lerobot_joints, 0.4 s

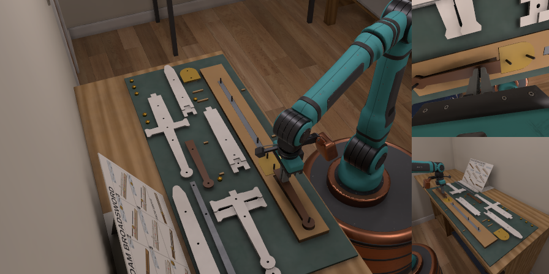R joints -36 -6 110 -4 78 -154, 495 293 66, 1 -7 -100, 19 -98 7, 4. Base. Camera 812 1183 1167, -7 -71 -70, -99 15 -5
{"j1.pos": -35.6, "j2.pos": -5.9, "j3.pos": 109.5, "j4.pos": -3.6, "j5.pos": 77.9, "j6.pos": -154.4, "grip.pos": 4, "forward.pos": 0.0, "left.pos": 0.0, "turn_left.pos": 0.0}

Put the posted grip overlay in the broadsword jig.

{"j1.pos": -35.6, "j2.pos": -5.8, "j3.pos": 110.4, "j4.pos": -3.7, "j5.pos": 77.0, "j6.pos": -154.3, "grip.pos": 0, "forward.pos": 0.1, "left.pos": 0.0, "turn_left.pos": 0.0}
